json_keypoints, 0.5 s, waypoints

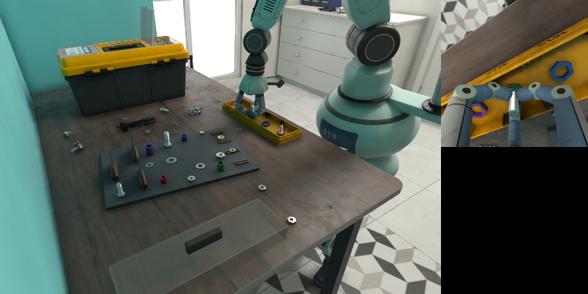R 249 -196 12, 2 -2 -100, 87 50 1, 7, tips 0 -13 130, 10 6 130, -9 5 130. Base. Camera 835 505 453, -46 -71 -53, -83 55 -1
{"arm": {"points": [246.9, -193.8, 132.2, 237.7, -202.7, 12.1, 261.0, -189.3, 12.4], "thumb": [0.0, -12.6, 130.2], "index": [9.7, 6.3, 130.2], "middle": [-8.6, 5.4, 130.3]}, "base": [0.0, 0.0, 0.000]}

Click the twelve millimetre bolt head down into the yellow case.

{"arm": {"points": [246.8, -195.0, 136.5, 235.9, -203.3, 16.4, 261.1, -188.8, 16.6], "thumb": [0.0, -15.1, 132.2], "index": [11.3, 7.1, 132.6], "middle": [-10.8, 6.5, 132.2]}, "base": [-0.1, 0.0, 0.000]}
